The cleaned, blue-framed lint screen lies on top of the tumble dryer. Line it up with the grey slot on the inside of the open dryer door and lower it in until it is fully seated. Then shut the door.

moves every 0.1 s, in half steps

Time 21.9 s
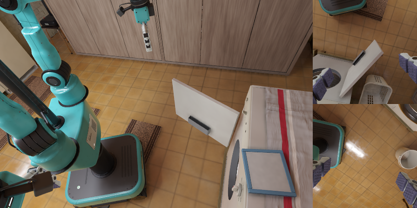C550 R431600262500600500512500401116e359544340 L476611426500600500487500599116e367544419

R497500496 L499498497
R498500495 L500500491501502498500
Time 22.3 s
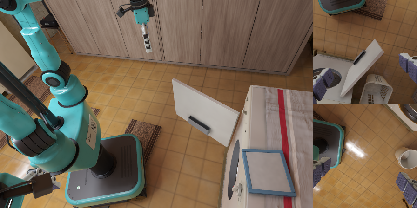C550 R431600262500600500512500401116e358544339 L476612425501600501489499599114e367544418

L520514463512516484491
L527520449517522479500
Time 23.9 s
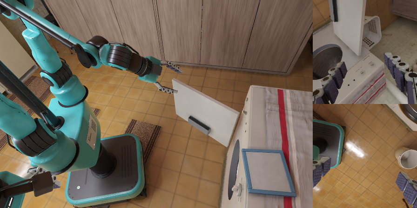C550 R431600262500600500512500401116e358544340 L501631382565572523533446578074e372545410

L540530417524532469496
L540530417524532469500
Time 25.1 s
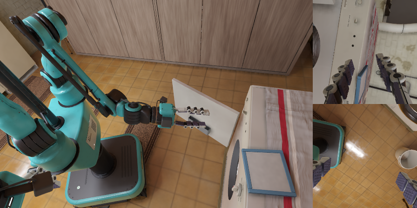C550 R431600262500600500512500401116e358544340 L523647343597522495523407528045e401562386

L539532416526534470496
L540532417524534469500
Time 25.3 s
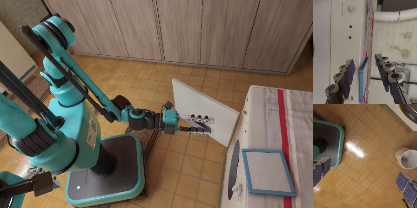C550 R431600262500600500512500401116e358544340 L526649337598515487517403519041e406568383

L539532419524534469496
L537530424523532471500
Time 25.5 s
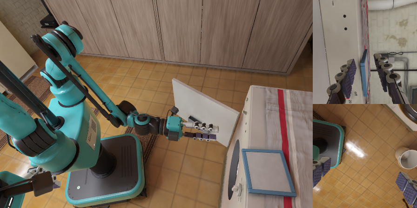C550 R431600262500600500512500401116e358544340 L530652330598507479510401512037e411574380

L531526433521528475500
L525522443517522479500
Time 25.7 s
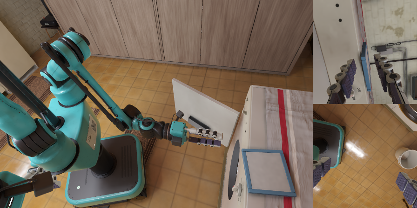C550 R431600262500600500512500401116e358544340 L532654325596502472504400505037e415579378

L519516456512518484500
L510512469
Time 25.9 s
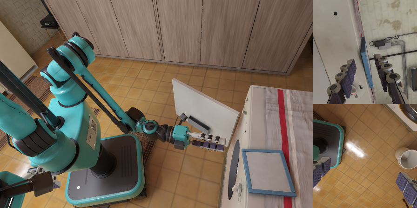C550 R431600262500600500512500401116e358544340 L534655322595499469500400503037e418583377

L506506483504508495500
hold
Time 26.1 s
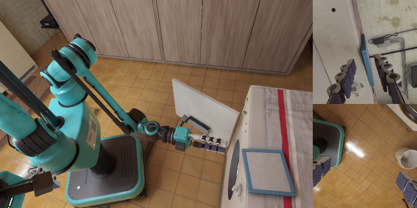C550 R431600262500600500512500401116e358544340 L534656320594498466498400501037e419585376

hold
hold
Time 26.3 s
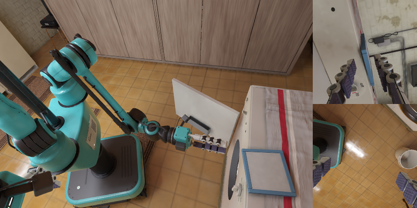C550 R431600262500600500512500401116e358544340 L535656320594498465498400501037e419585377

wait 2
L496498498
hold
L495496496
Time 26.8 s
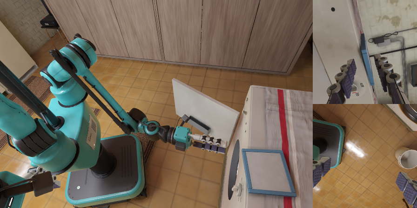C550 R431600262500600500512500401116e358544340 L534656320594498465498400501037e419585377

L497498496
hold
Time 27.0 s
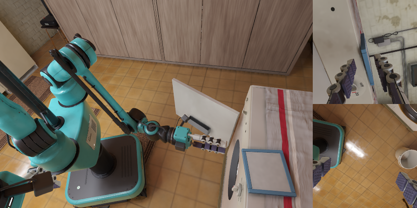C550 R431600262500600500512500401116e358544340 L534656320594498465498400501037e419585377

hold
L504498495500500500497
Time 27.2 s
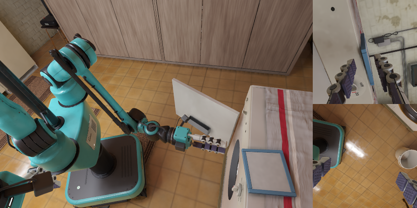C550 R431600262500600500512500401116e358544340 L534656320594498465498400501037e419585377

L512498493
L525498490501498498500
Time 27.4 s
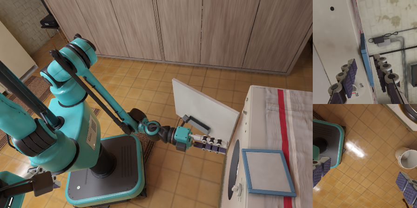C550 R431600262500600500512500401116e358544340 L535656320594498465498400501034e419585377

L536498486501498498497
L544498483
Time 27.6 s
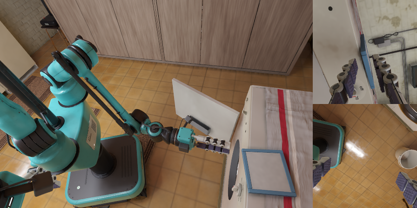C550 R431600262500600500512500401116e358544340 L538656319594498466498400501031e420587376

L548498483
L548498483
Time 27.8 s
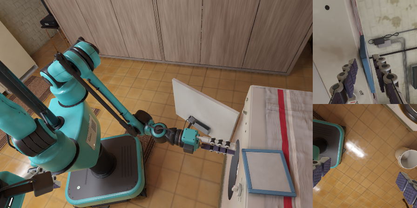C550 R431600262500600500512500401116e358544340 L542656317594498466498400501031e421588376

L545498484
L537498487
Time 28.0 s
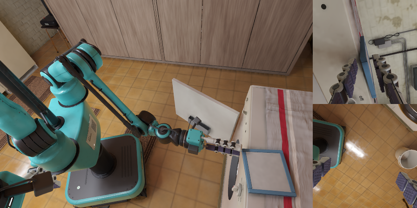C550 R431600262500600500512500401116e358544340 L546656316594498466498400501031e422590376

L528498489500500500497
L515498492
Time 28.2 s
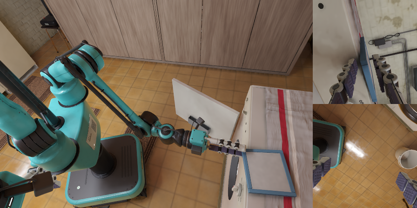C550 R431600262500600500512500401116e358544340 L549656316594498466498400501031e423592376

hold
hold
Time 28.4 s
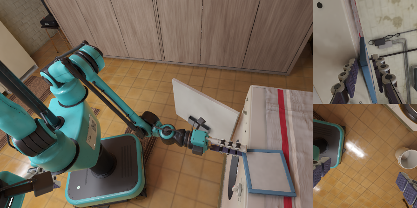C550 R431600262500600500512500401116e358544340 L549656315594498466498400501028e423592376

L499500497500500500472
hold
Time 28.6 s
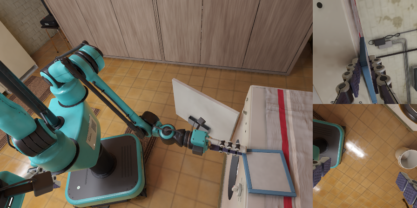C550 R431600262500600500512500401116e358544340 L549656315594498466498400501012e423592376

hold
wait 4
L496490500
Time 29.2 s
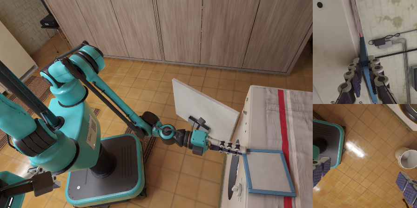C550 R431600262500600500512500401116e358544340 L549656315594498466498400501012e424593376

L490480502
L482466505499498502500
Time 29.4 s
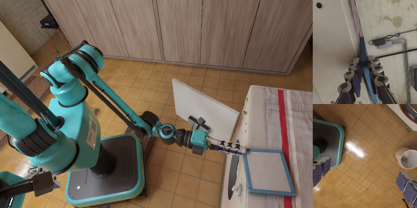C550 R431600262500600500512500401116e358544340 L549655316594498466498400501012e423592376

L472454511498496504500
L457446519496494507500
